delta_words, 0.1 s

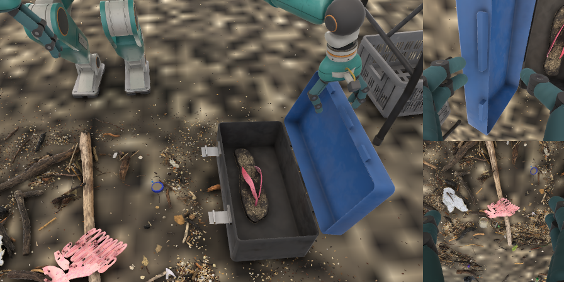R -391 402 602, 0 100 0, 100 0 9, 126, tips 0 -75 146, 12 74 147, -12 74 147. L 302 565 620, 20 98 2, -97 20 -10, 65, tips 0 42 146, 12 -41 146, -12 -40 147. Camera 908, 0 75 66, 100 0 0

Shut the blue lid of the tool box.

R right 0 L right 31 down 29 away 3 tipright 1 open 1t500500500i500500500
